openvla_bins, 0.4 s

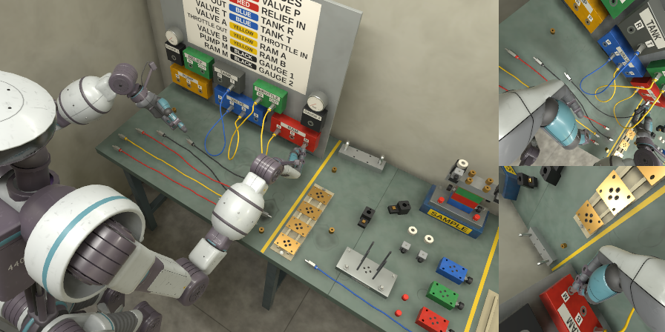R 189 -57 1495, 36 -69 63, 30 73 62, 0, tips 23 60 150, 36 62 155, 8 57 150. L -242 -140 1396, 73 68 -6, 3 -12 -99, 16, tips 22 -32 153, 23 -83 155, 9 -54 93. Base. Camera 2067, 2 -59 -80

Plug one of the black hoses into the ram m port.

130 126 129 132 123 131 0 128 131 127 128 127 127 128 126 127 128 128 128 128 128 128 34 128 128 128 128 128 128 128 128 128 128 128 128
